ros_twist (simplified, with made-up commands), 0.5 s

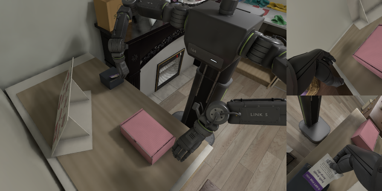R 373 -356 143, 3 -47 -88, -4 88 -47, 0, tips 13 37 103, 14 44 105, 2 42 105, -10 39 102, -23 53 92. L 510 204 211, 0 0 -100, -98 18 0, 53, tips 13 -7 105, 18 -72 106, 3 -72 105, -11 -73 102, -23 -74 92. Base. Camera 828 316 824, -47 -49 -73, -74 68 2

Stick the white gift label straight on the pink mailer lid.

right_twist: {linear: {x: -0.001, y: -0.006, z: 0.066}, angular: {x: 0.00, y: 0.00, z: 0.00}}
right_gripper: {position: 0.000}
right_thumb: {thumb_x: -0.003, thumb_y: -0.002, thumb_z: 0.002}
right_index: {index_x: 0.000, index_y: 0.000, index_z: 0.000}
right_middle: {middle_x: 0.000, middle_y: 0.000, middle_z: 0.000}
right_ring: {ring_x: 0.000, ring_y: 0.000, ring_z: 0.000}
right_little: {little_x: 0.001, little_y: -0.005, little_z: -0.002}
left_twist: {linear: {x: 0.000, y: -0.001, z: 0.000}, angular: {x: 0.00, y: 0.00, z: 0.00}}
left_gripper: {position: 0.053}
left_thumb: {thumb_x: 0.000, thumb_y: 0.000, thumb_z: 0.000}
left_index: {index_x: 0.000, index_y: 0.000, index_z: 0.000}
left_middle: {middle_x: 0.000, middle_y: 0.000, middle_z: 0.000}
left_ring: {ring_x: 0.000, ring_y: 0.000, ring_z: 0.000}
left_little: {little_x: 0.000, little_y: 0.000, little_z: 0.000}
cmd_vel: {linear: {x: 0.000, y: 0.000}, angular: {z: 0.000}}
